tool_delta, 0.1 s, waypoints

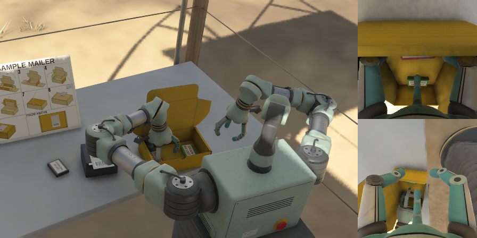R 328 1150 1408, -20 97 10, -10 9 -99, 60, tips 0 -38 147, 33 19 147, -33 19 147. L 89 1267 1372, 17 98 8, -79 9 61, 91, tips 0 54 146, 46 -27 147, -46 -26 147. Base. Camera 1291, 8 62 78, 99 -12 0

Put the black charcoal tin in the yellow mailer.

R500500500500501500501t500499500i500500500m500500500 L495497487500500500511t500505500i505497500m494497500 B500500500
